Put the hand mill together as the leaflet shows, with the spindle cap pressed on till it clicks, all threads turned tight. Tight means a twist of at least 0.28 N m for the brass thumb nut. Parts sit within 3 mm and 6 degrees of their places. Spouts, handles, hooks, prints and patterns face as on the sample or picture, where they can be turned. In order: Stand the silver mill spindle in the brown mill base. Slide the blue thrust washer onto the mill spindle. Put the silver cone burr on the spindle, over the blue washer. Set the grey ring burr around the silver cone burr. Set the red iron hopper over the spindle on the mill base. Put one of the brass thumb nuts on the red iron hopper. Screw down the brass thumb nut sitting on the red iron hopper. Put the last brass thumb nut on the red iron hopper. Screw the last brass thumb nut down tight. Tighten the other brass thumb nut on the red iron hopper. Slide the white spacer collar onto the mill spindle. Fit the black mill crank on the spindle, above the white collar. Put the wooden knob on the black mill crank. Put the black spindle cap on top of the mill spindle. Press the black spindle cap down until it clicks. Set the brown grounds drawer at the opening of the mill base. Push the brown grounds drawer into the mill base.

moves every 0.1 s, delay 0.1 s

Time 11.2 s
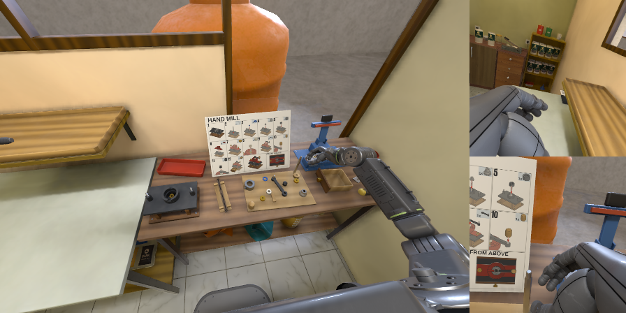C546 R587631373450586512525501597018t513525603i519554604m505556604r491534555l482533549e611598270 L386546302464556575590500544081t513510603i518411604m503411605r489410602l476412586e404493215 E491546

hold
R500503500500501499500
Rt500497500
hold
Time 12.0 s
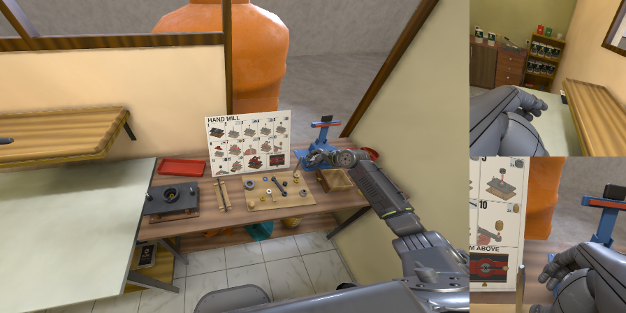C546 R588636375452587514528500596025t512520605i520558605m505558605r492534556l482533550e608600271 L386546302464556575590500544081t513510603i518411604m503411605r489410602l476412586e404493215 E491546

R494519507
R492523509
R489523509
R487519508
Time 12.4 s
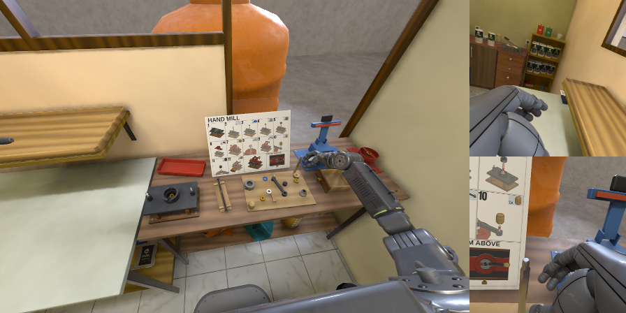C546 R587641377452587514528500596025t512520605i520558605m505558605r492534556l482533550e606601273 L386546302464556575590500544081t513510603i518411604m503411605r489410602l476412586e404493215 E491546

R485514506
R486509504
R488506503
R492503502
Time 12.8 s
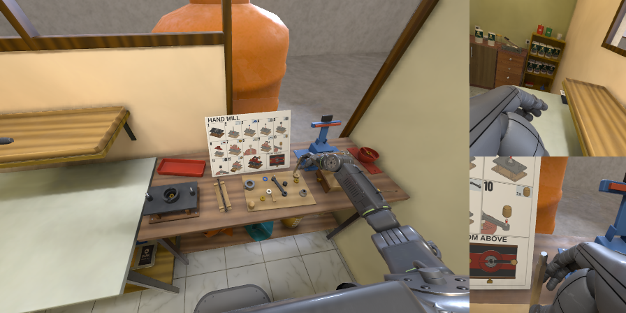C546 R582646379452587514528500596025t512520605i520558605m505558605r492534556l482533550e602604276 L386546302464556575590500544081t513510603i518411604m503411605r489410602l476412586e404493215 E491546

hold
hold
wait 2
Rt500506500i500495500m500495500
hold
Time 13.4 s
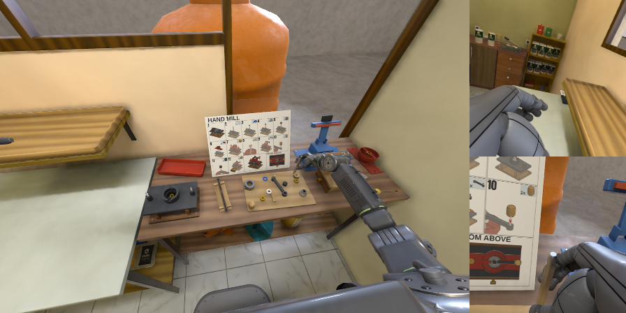C546 R581647380452587514528500596025t512520605i520558605m505558605r492534556l482533550e601605276 L386546302464556575590500544081t513510603i518411604m503411605r489410602l476412586e404493215 E491546

Rt500506500i500495500m500495500
Rt500505500i500494500m500495500
Rt500505500i500495500m500495500
Rt500505500i500494500m500495500
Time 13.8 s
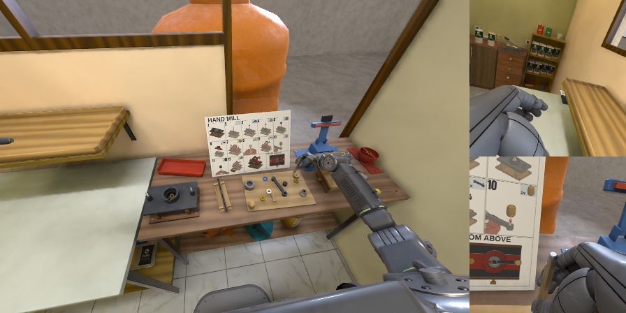C546 R581647380452587514528500596011t512527605i520551606m505551605r492534556l482533550e601605276 L386546302464556575590500544081t513510603i518411604m503411605r489410602l476412586e404493215 E491546

Rt500505500i500494500m500495500
Rt500500499i500494500m500499500
Rt500503499i499498499m500498499
Rt501508497i499498498m500496497r500500499l500500499
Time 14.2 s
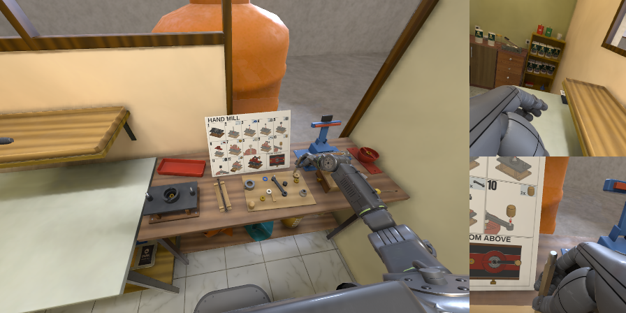C546 R581647380452587514528500596005t513529605i521546606m505548606r492534556l482533550e601605276 L386546302464556575590500544081t513510603i518411604m503411605r489410602l476412586e404493215 E491546

Ri499500499m500497498r500500497l500500498
Rt501507498
Rl500500498
Rt500505499i499498499m500496499r500500498l500500498
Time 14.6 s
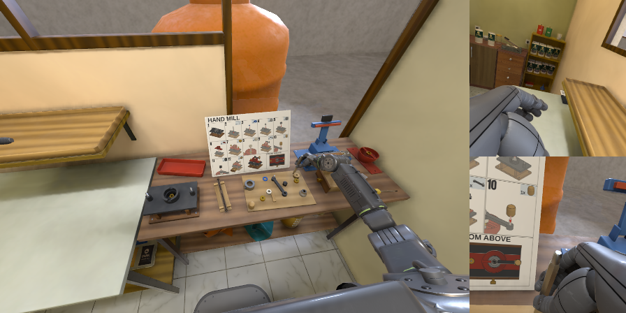C546 R581647380452587514528500596004t513531604i520546605m505549605r492534553l482533549e601605276 L386546302464556575590500544081t513510603i518411604m503411605r489410602l476412586e404493215 E491546

hold
hold
R500492499r500501499l500501499
R498484498
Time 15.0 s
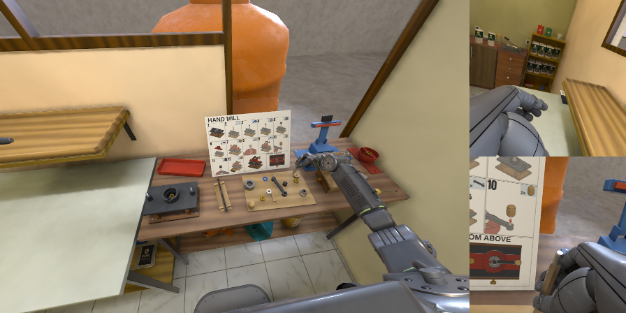C546 R581647380452587514528500596004t513531605i519546605m506549606r492533552l482533547e601605276 L386546302464556575590500544081t513510603i518411604m503411605r489410602l476412586e404493215 E491546

R490471496501499500500
R477462492501496500500
R460463487501493499500
R445470483501490499500t500507498i500498500m499495498r500501499l501500499
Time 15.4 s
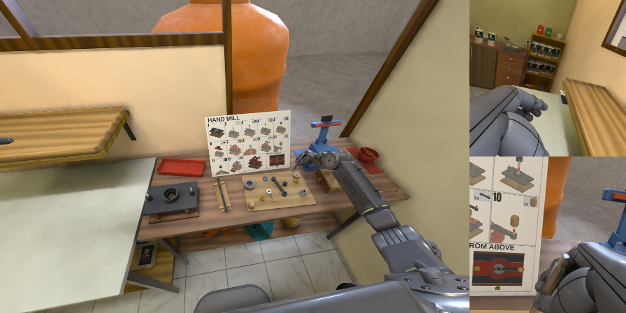C546 R578640379452587514527499596004t513531605i519546605m506549606r492534551l482534546e602604276 L386546302464556575590500544081t513510603i518411604m503411605r489410602l476412586e404493214 E491546

R435479480501489498500r500501498
R430483479501488498500m499494497
R429485478501488498500t500507498i500497499l500500499
R428485478501487499500
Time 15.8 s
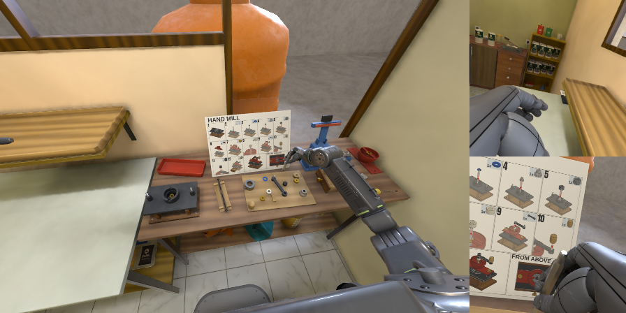C546 R561633374453588510517498599003t513531604i520546606m505548606r492535549l482534545e601605275 L386546302464556575590500544081t513510603i518411604m503411605r489410602l476412586e404493215 E491546

R428485478501487499500r500500499
R428486478501487499500
R429486478501487499500
R429486478501487499500
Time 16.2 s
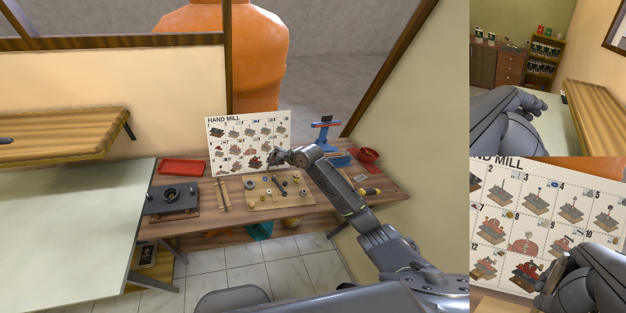C546 R536628366454589504502497600003t513531604i520545605m505548606r492535549l482534544e593609279 L386546302464556575590500544081t513510603i518411604m503411605r489410602l476412586e404493215 E491546

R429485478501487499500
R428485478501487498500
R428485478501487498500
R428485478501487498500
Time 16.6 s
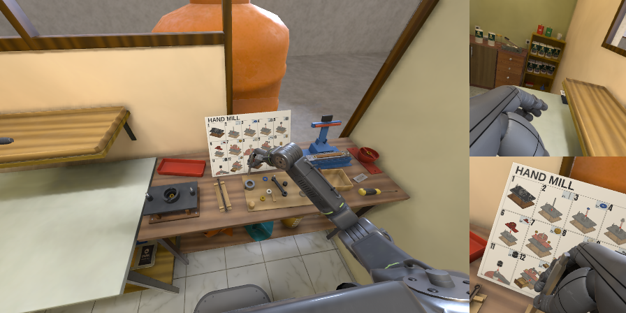C546 R514624360455589498488496599003t513531604i520545605m505548606r492535548l482534544e582612285 L386546302464556575590500544081t513510603i518411604m503411605r489410602l476412586e404493215 E491546

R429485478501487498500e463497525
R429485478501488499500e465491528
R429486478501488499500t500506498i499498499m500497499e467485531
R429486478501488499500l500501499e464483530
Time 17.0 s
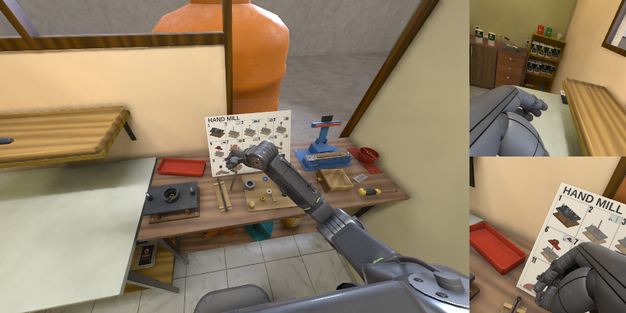C546 R495620354458590494476495597000t513536603i520544605m505544604r492535548l482534544e574611290 L386546302464556575590500544081t513510603i518411604m503411605r489410602l476412586e404493215 E491546

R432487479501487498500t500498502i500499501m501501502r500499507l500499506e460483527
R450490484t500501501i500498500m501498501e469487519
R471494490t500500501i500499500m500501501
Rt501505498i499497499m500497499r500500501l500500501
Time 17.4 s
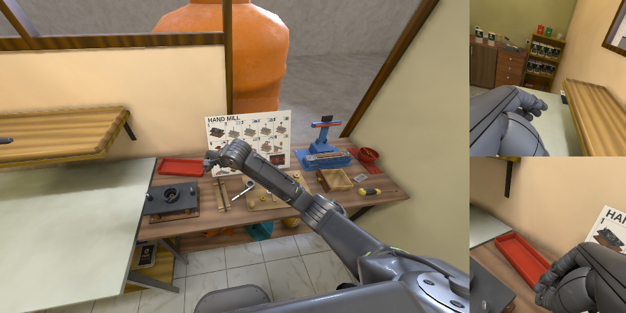C546 R474616348461591490464495593000t512535605i520543606m505544605r492534554l482533548e563606299 L386546302464556575590500544081t513510603i518411604m503411605r489410602l476412586e404493214 E491546

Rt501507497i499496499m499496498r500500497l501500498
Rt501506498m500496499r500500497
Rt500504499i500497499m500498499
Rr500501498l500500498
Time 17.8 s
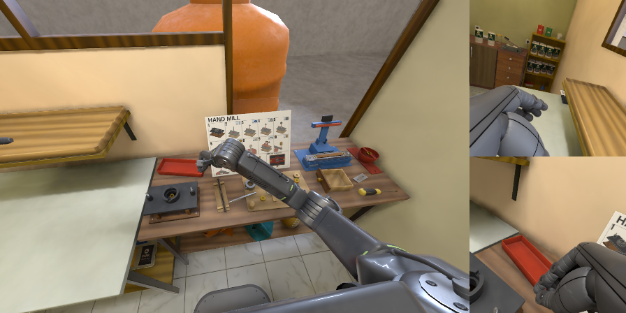C546 R471616347461591489462495593000t512536604i520542605m505543605r492534553l482533548e561605300 L386546302464556575590500544081t513510603i518411604m503411605r489410602l476412586e404493215 E491546

Rt501504499i500499500r500500499
Rt500497501i500507502m499495496r500500499
Rt500480503i500523503m499490484r500500501
Rt499471502i496537500m499490469r500500502l500500501
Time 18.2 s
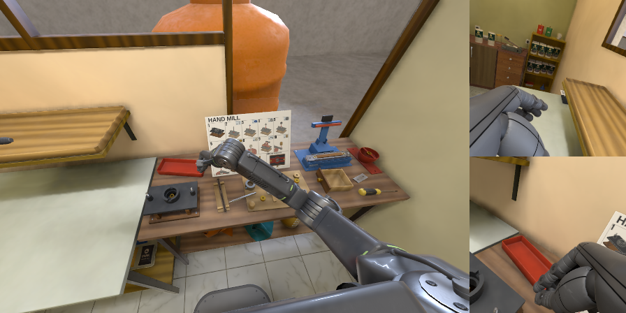C546 R471616347461591489462495593000t513534605i520546607m505541603r492534551l482533547e561605300 L386546302464556575590500544081t513510603i518411604m503411605r489410602l476412586e404493214 E491546

Rt499465499i494537497m501497464r500499502
Rt501470497i494527496m501502476r500499503
Rt501480497i496516496m501503490r500500502l500500501
Rt501489497m500502497l500500501
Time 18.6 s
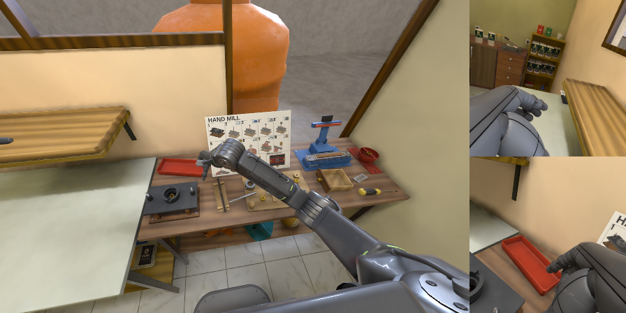C546 R471616347461591489462495593054t513494605i514585605m505535565r492533555l482533548e561605300 L386546302464556575590500544081t513510603i518411604m503411605r489410602l476412586e404493214 E491546

Rt500496499m500502498l500500501
Rl500500501
Rl500500501
R502501499t500508501i499496501l500500501
R507504500500500499500t500511498i499491500
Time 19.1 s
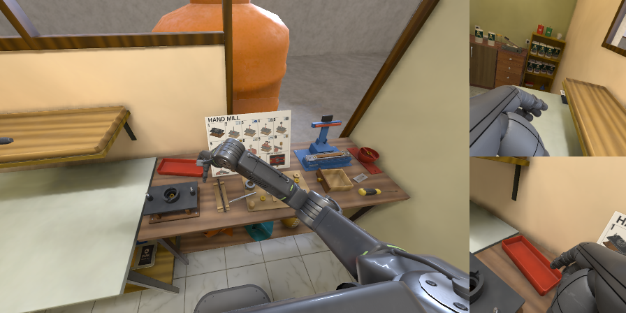C546 R471616347461591489462495593059t513491604i513588604m505537563r492534555l482533549e561605300 L386546302464556575590500544081t513510603i518411604m503411605r489410602l476412586e404493214 E491546

R514511501500501498500t500512494i500489496
R525520503501501497500t500512488i500488489
R536530505501501495500t500511488i500489487
R545538506501502494500t500511492i500490491
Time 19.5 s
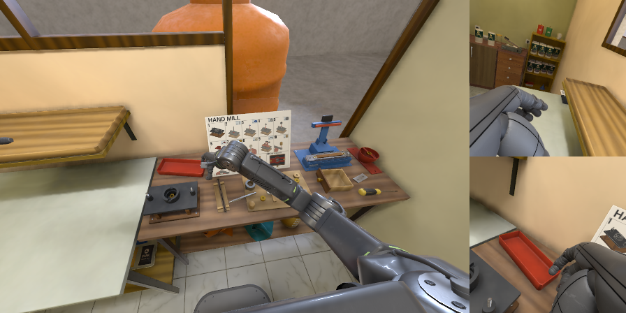C546 R475620348463592490463496593036t513506596i513573598m505537563r492534555l482533550e563606299 L386546302464556575590500544081t513510603i518411604m503411605r489410602l476412586e404493214 E491546

R551543507501502493500t501511496i501490496
R553546507501502493500t500506499i501491499
R554547508501502493500i501495500
R554547508501502493500t500501500i500496500
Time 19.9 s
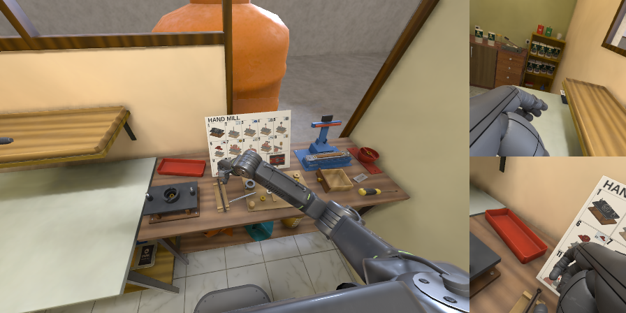C546 R490633350469595491465497593019t513517590i514561591m505537563r492534555l482533550e574608294 L386546302464556575590500544081t513510603i518411604m503411605r489410602l476412586e404493214 E491546

R553546508501502492500i500498500
R551543507501502492500t500502500
R546539506501502493500t500499500i500499500
R537531505501502495500t501504499i501495498m500500498r500500499
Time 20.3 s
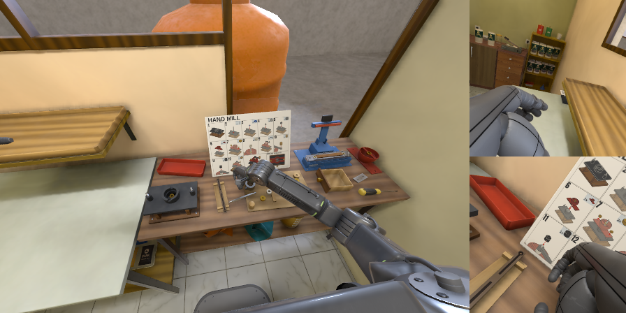C546 R506647353476597493466499594017t513518591i514558592m505537563r492534555l482533550e583609288 L386546302464556575590500544081t513510603i518411604m503411605r489410602l476412586e404493215 E491546

R526521503t501502500i500499500m500499500r500500501
R515512501500501498500t501504499i501497499m500500499r499500500
R507505500t500500501i500503501m500500501r500500501
hold
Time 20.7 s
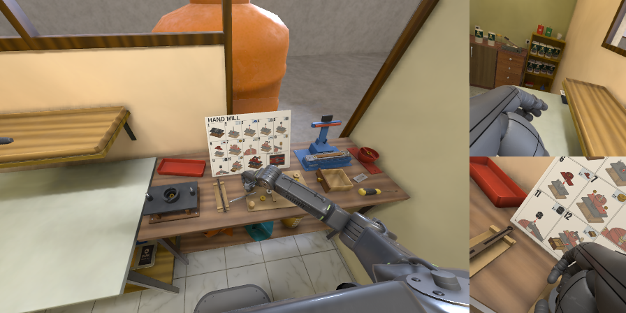C546 R514654354480598493468500595012t514521590i515556591m505536562r492534555l482533550e588609285 L386546302464556575590500544081t513510603i518411604m503411605r489410602l476412586e404493215 E491546

hold
hold
hold
Rt500500499
hold
R501499500
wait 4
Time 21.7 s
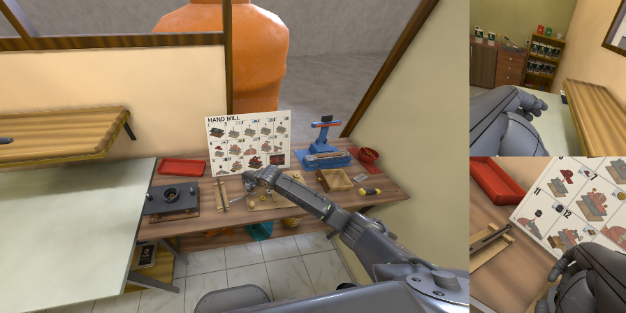C546 R515654354480598493468500595014t514521590i515558591m505537562r492534556l482533550e588609285 L386546302464556575590500544081t513510603i518411604m503411605r489410602l476412586e404493215 E491546

Rt500499502i499501503
Rt500493509i498509510
Rt501482514i498521513
Rt499474511i499523509
Rt499476504i500518502
Rt498485500i501511499
